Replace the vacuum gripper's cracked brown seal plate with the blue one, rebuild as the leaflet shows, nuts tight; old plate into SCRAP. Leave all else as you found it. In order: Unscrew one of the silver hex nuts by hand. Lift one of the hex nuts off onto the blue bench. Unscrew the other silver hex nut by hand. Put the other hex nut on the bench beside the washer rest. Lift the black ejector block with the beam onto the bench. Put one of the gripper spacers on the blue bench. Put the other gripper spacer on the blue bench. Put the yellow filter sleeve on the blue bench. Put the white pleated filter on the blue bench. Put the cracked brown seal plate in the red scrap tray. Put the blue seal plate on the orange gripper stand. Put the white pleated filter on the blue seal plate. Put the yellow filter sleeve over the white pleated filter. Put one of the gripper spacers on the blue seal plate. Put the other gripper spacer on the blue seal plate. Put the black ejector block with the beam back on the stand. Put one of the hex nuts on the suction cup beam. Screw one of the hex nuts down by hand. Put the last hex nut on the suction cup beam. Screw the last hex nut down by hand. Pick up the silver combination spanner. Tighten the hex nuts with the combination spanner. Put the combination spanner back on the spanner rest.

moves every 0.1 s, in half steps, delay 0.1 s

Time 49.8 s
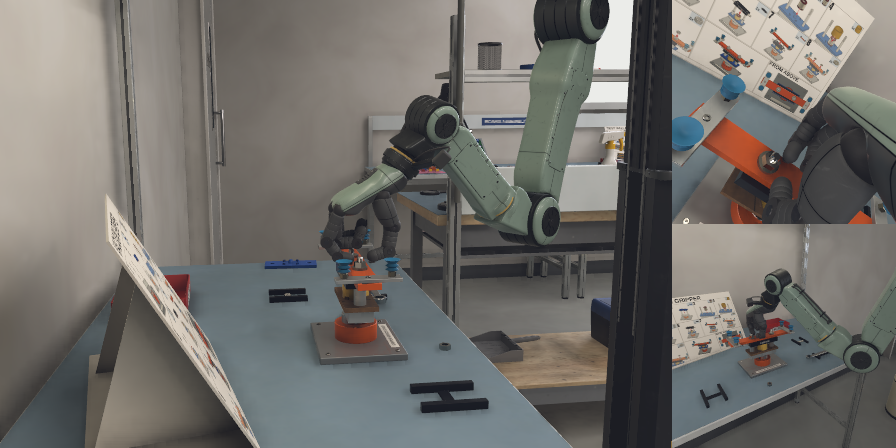C510 R509561512500600499401500488009t522536628i524576631m508552590r487549580e592552567

R504498447
R490502462
R475500489
R475498521
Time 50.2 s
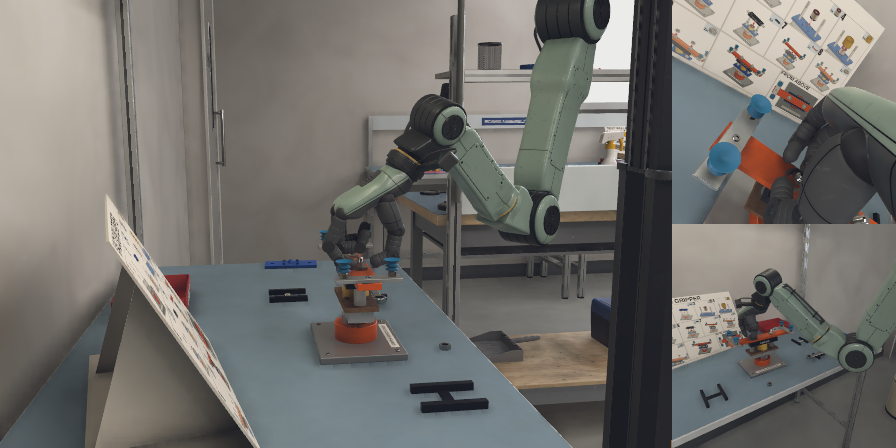C510 R508561504500600500401500488008t522537629i524576631m508552590r487549580e590550562

R483498542
R499500547
R511502540
R522502510
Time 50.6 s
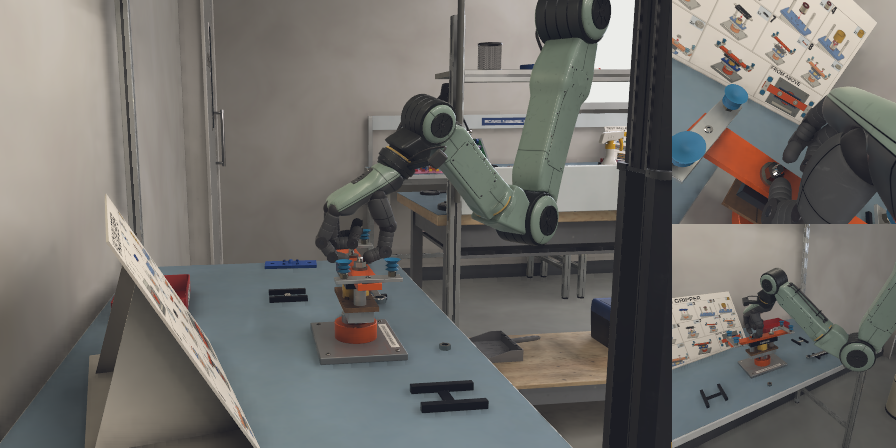C510 R507561511500600500401500487009t522536629i524576631m508552590r487549580e590551565

R526500481
R516498459
R503500450
R488502463
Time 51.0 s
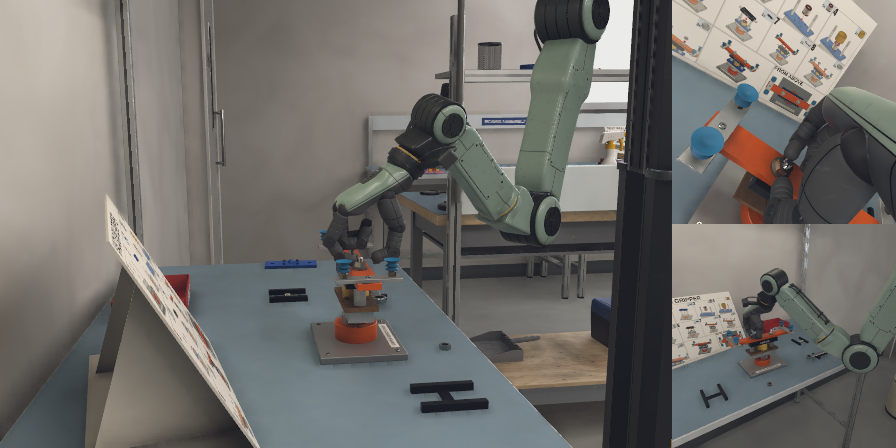C510 R510560507500600499401500488010t522537629i523579632m508552590r487549580e592551565

R475500489
R475498521
R484500544
R499500547t499500500
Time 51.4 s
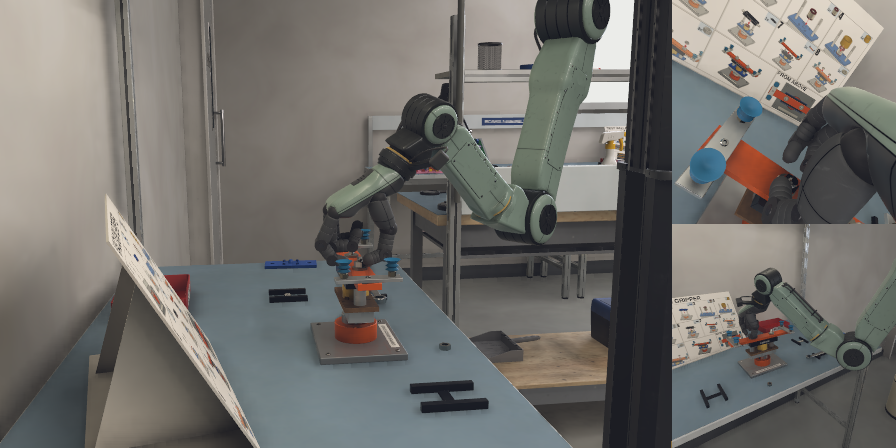C510 R506561506500600500401500487010t525535629i524576631m508552590r487549580e589550562

R511500540
R522500510t499502499
R527502482
R516500459
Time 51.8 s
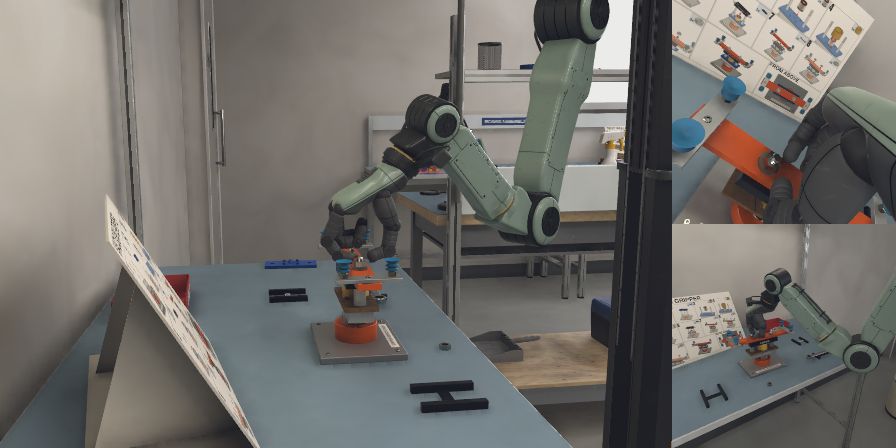C510 R509561512500600499401500488009t522536629i524576631m508552590r487549580e592552566

R503500450
R488502463
R475500489i500497499
R475498521i500499500
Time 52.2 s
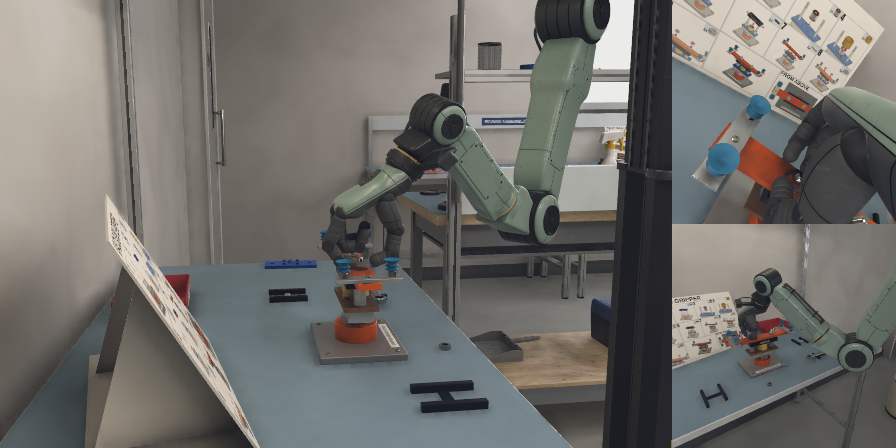C510 R508561503500600500401500488008t522537629i524576631m508552590r487549580e590550562

R483498542
R499500547t499500500i500501500
R512502541t496503499
R520502511t498502499
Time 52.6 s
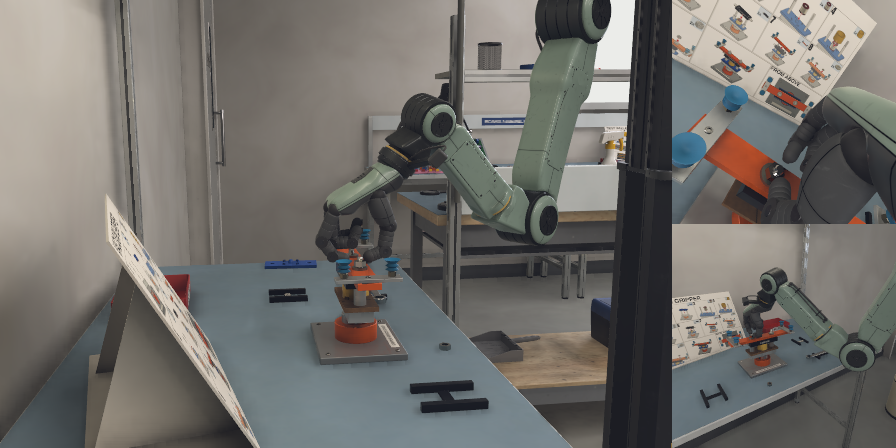C510 R507560511500600500401500487009t523536629i524576631m508552590r487549580e590551565

R524500482t500501500
R517498458
R503500450i500499500
R489502465i501496499
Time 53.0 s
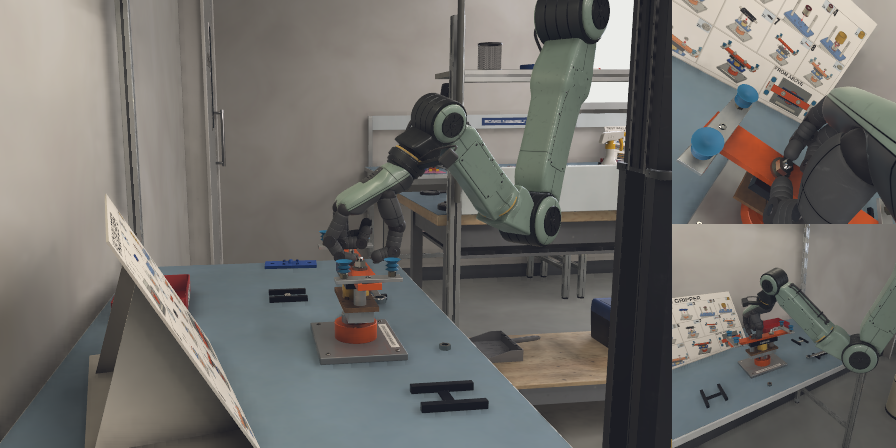C510 R510560507500600500401500488010t522537629i523579631m508552590r487549580e592551565

R475500489
R474500519
R483498542
R499498547t499500500
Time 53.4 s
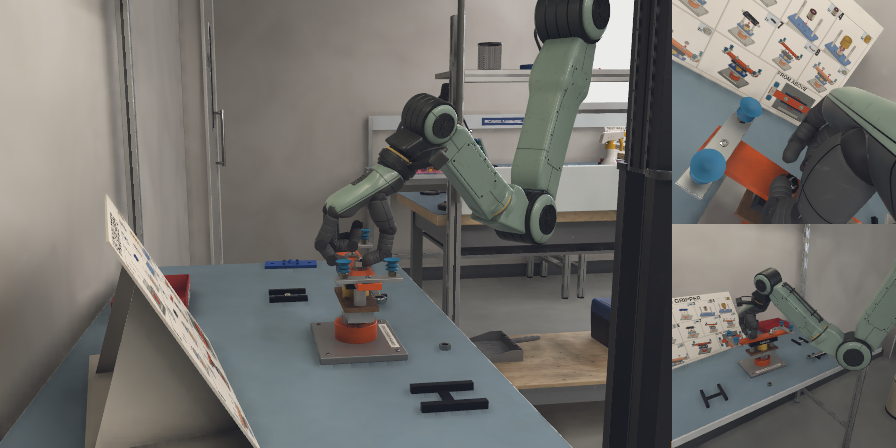C510 R506560506500600500401500487009t526536629i524576631m508552590r487549580e589550562

R511500542t495503499
R521502513t497503499
R527502482t499501499
R517500458
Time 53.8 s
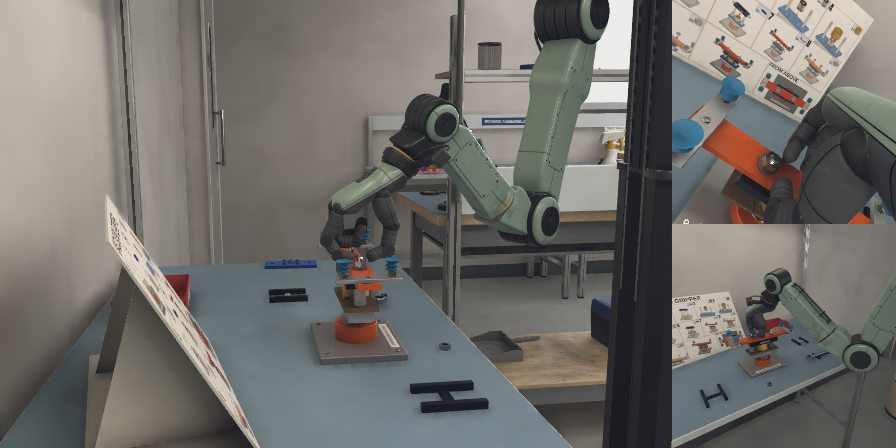C510 R509560512500600499401500487008t521537629i524576631m508552590r487549580e592552566

R503500450t501499500
R488502463
R475500489i500498499
R475498521
